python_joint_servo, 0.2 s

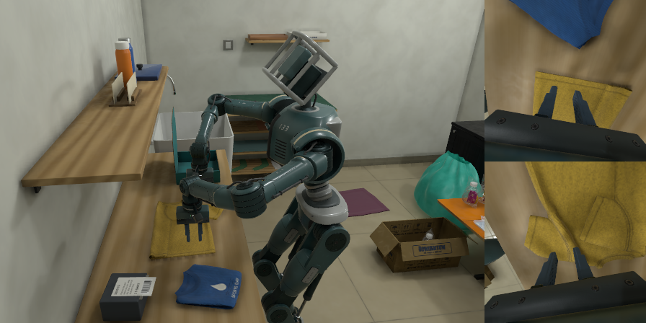R joints 94 32 -114 106 -93 68 -16, 423 -116 76, 1 1 -100, 100 0 1, 30. L joints 85 39 -102 100 -97 76 -29, 456 166 69, 0 1 -100, 100 -1 0, 30. Torso joints 407. Base. Camera 438 1266 866, -13 -90 -42, -99 14 0
right.servo_j([1.647, 0.563, -1.982, 1.850, -1.623, 1.187, -0.282])
right.gripper.move(0.030)
left.servo_j([1.477, 0.686, -1.780, 1.738, -1.695, 1.323, -0.506])
left.gripper.move(0.030)
torso.move(0.407)
base.move(0.000, 0.000, 0.000)

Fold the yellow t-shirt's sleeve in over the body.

right.servo_j([1.657, 0.558, -2.008, 1.958, -1.657, 1.175, -0.166])
left.servo_j([1.470, 0.721, -1.794, 1.840, -1.726, 1.320, -0.432])
torso.move(0.408)
